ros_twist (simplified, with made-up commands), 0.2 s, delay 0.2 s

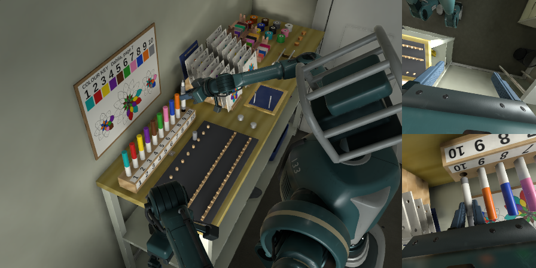R 643 -309 124, 83 1 -56, 0 100 1, 17. L 295 342 259, 0 0 -100, 0 100 0, 110. Base. Camera 61 661 1022, 33 -63 -70, -88 -47 0

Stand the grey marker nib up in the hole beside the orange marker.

right_twist: {linear: {x: 0.001, y: -0.002, z: -0.071}, angular: {x: 0.00, y: 0.00, z: 0.00}}
right_gripper: {position: 0.000}
left_twist: {linear: {x: 0.000, y: 0.000, z: 0.000}, angular: {x: 0.00, y: 0.00, z: 0.00}}
left_gripper: {position: 0.110}
cmd_vel: {linear: {x: 0.000, y: 0.000}, angular: {z: 0.00}}
